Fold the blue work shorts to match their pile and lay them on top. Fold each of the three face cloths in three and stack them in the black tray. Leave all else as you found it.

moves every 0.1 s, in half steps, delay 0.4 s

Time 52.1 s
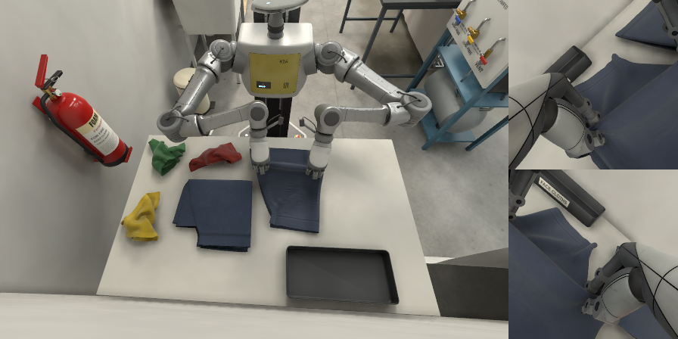C561 R503708367500600498503498400003t516535635i526553636m508557637r489553632e416680402 L549708361500600498523502597004t516466635i526446636m502446635r489448632e642673407

R499466502t507549474e495446496 L500464500t507453476
R497446501t507549474e492442498 L500448500t507453476
R498434499t507549474e501452496 L498434499497500501500t507453476
R497428497498500499500t507549474e496440501 L499428497t507453476
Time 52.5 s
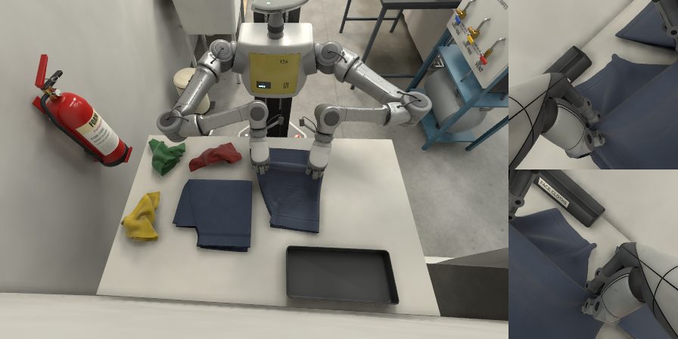C561 R504707367500600498503498400003t516535635i526553635m508557637r489553632e416678401 L549707361500600498523502597004t516466635i526446636m502446635r489448632e642672407

R496426494t507549474e494420504 L498424493t507453476
R496428492t507549474e496430505 L498428493498500499500t507453476
R495426490498500499500t507549474e503442505 L497426491t507453476
R495432490t507549474e503462503 L497432491498500499500t507453476
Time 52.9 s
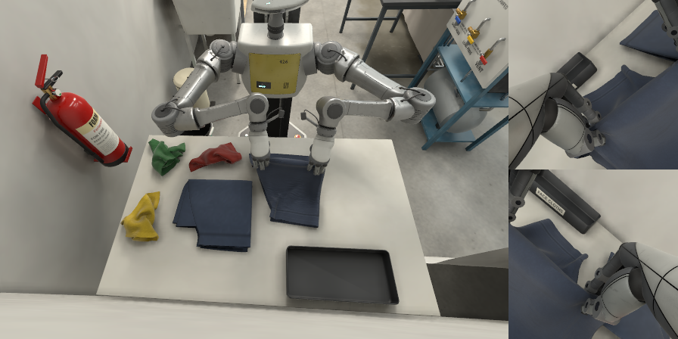C561 R503695366500600497503497400003t516535635i526553635m508557637r489553632e416665401 L549695360499600497523503597004t516466635i526446636m502446635r489448632e641664406

R494432487496500499500t507549474e505464504 L495432488497500501500t507453476
R492436487t507549474 L494436487496500501500t507453476
R488434486496500501500t507549474 L490434484t507453476
R481432481496500501500t507549474 L483434482496498501500t507453476
